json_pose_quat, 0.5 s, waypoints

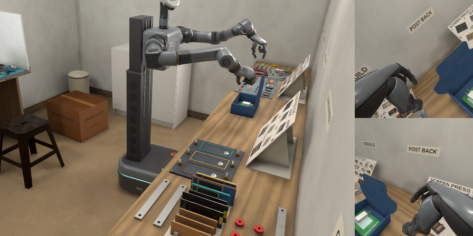R 659 -299 1081, 6 52 -85, 98 12 14, 35, tips 17 7 124, 26 74 125, 6 43 75, -13 40 67. L 668 150 1134, 15 -3 -99, -97 19 -15, 23, tips 17 -20 124, 26 -75 125, 6 -44 75, -13 -40 66. Base. Camera 802 -1877 1574, -28 86 -43, 94 34 7
{"right": {"position": [0.659, -0.299, 1.081], "rotation": [0.153, -0.622, -0.734, -0.228], "gripper": 0.035, "thumb": [0.017, 0.007, 0.124], "index": [0.026, 0.074, 0.125], "middle": [0.006, 0.043, 0.075], "ring": [-0.013, 0.040, 0.067]}, "left": {"position": [0.668, 0.150, 1.134], "rotation": [0.048, -0.634, 0.770, -0.060], "gripper": 0.023, "thumb": [0.017, -0.020, 0.124], "index": [0.026, -0.075, 0.125], "middle": [0.006, -0.044, 0.075], "ring": [-0.013, -0.040, 0.066]}, "base": [0.000, 0.000, 0.000]}

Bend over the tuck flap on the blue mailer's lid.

{"right": {"position": [0.693, -0.280, 1.049], "rotation": [0.279, -0.631, -0.648, -0.323], "gripper": 0.026, "thumb": [0.017, 0.016, 0.124], "index": [0.025, 0.068, 0.124]}, "left": {"position": [0.706, 0.030, 1.137], "rotation": [0.049, -0.672, 0.737, -0.054], "gripper": 0.016, "thumb": [0.017, -0.025, 0.123], "index": [0.025, -0.065, 0.123], "middle": [0.006, -0.044, 0.074]}}
